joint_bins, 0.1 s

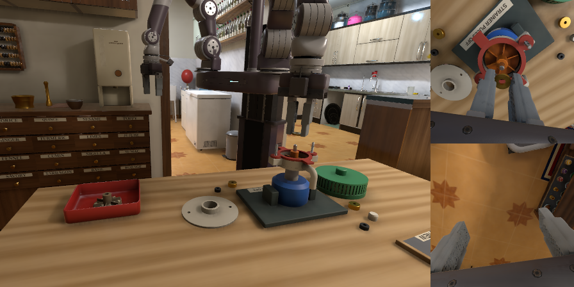R joints 15 6 33 121 0 21 -15, 321 -260 226, 0 0 -100, 0 100 0, 94. L joints 42 32 24 92 0 33 -31, 365 464 193, 0 0 -100, -20 98 0, 21. Torso joints 807. Base. Camera 870 716 305, -67 -69 -27, -72 69 3

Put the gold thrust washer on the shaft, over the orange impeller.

128 128 128 128 128 128 128 255 128 128 128 128 128 127 128 0 128 128 128 128
